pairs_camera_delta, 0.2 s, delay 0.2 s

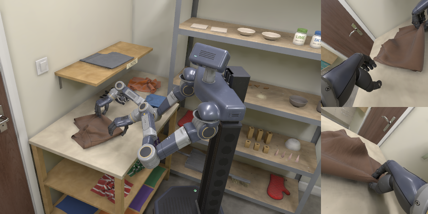R -405 57 1827, -27 89 37, -79 1 -61, 4, tips 16 32 125, 22 51 126, 8 52 126, -12 47 121, -28 49 109. L -250 149 1571, -31 83 47, 95 25 19, 46, tips 15 -17 124, 21 -77 125, 4 -77 125, -13 -78 122, -27 -80 109. Base. Camera 1837, 7 -86 -50

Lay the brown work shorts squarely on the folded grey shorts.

R: position x=+0 y=+1 z=+0 grip=-4 thumb thumb_x=+4 thumb_y=+41 thumb_z=-20 index index_x=-4 index_y=-23 index_z=-12 middle middle_x=-3 middle_y=-13 middle_z=-7 ring ring_x=+1 ring_y=-4 ring_z=-2 little little_x=+0 little_y=+0 little_z=+0 | L: position x=+0 y=+0 z=+0 grip=+1 thumb thumb_x=+0 thumb_y=+0 thumb_z=+0 index index_x=+0 index_y=+0 index_z=+0 middle middle_x=-1 middle_y=+0 middle_z=+0 ring ring_x=+0 ring_y=+0 ring_z=+0 little little_x=+0 little_y=+0 little_z=+0 | base forward=+0 left=+0 turn_left=+0.0
